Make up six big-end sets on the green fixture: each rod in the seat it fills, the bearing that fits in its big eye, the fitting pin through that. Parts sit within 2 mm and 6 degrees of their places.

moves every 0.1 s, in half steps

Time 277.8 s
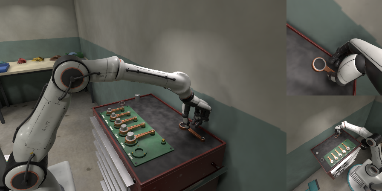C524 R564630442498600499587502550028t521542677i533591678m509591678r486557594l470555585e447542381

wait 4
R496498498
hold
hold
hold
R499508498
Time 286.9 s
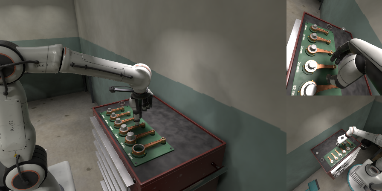C524 R494620445501600497504503600050t521531676i534602678m509602678r486557594l470555584e411529365

R462498599506538499500
R464500593505536497500
R465498588505536497500
R467498584503534498500
R468498581503532498500
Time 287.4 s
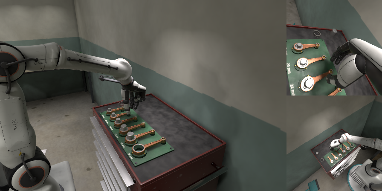C524 R484620470500600497537503593050t521531676i534602678m509602678r486557594l470555584e408529366

R470500580505530497500
R469498578505530497500
R469500578503530498500
R469498578503530498500
R468500581502532499500
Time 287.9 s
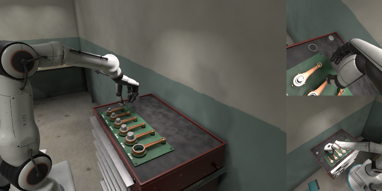C524 R476620492500600499563501578050t521531676i534602678m509602678r486557594l470555584e411530374

R467506587502534499500
R465514595502536499500
R464528598503536498500
R465540592503536498500
R473540566502526499500
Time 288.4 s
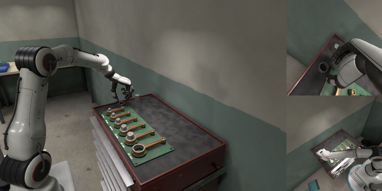C524 R466627517499600500585501552050t522531676i534602678m509602678r486557594l470555584e414537397

R484530538502516499500
R495514515
R497504502
hold
hold
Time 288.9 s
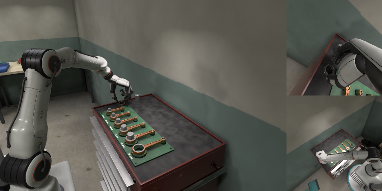C524 R465630521500600500588500548050t522531676i534602678m509602678r486557594l470555584e414540403

R501506497
R501512497501500502500
R501518497
R500518496
R500516496
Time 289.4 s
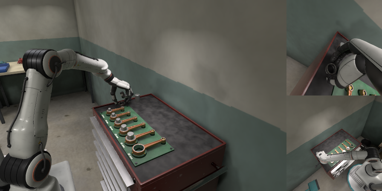C524 R465635521499600501588501548050t522531676i534602678m509602678r486557594l470555584e415540404

R499510498
R499504498
hold
hold
Rt500504500i500497500m500497500
Rt500506500i500494500m500495500
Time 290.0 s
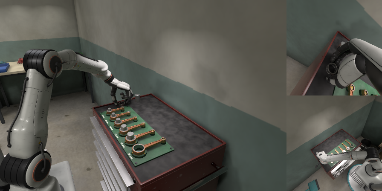C524 R465636521499600501588501548046t522533676i534600678m509601678r486557594l470555584e415540404

Rm500495500
Rt500504500i500494500m500495500
Rt500499500i500494500m500495500
Ri500499500m500499500
Rt500505499i499499499m500499499r500500499
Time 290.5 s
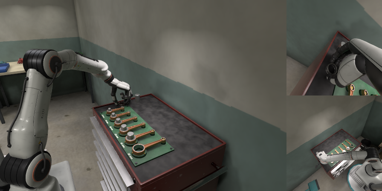C524 R465636521499600501588501548039t521534677i534594678m509596678r486557594l470555584e415540404

Rt501511498i499498499m499498499r500500496l501501497
Rt501513498i499496499m499496499l501501496
Ri499495499r500500496
Ri499494499m500494498r500500496l501501496
Rt500510498r500501496
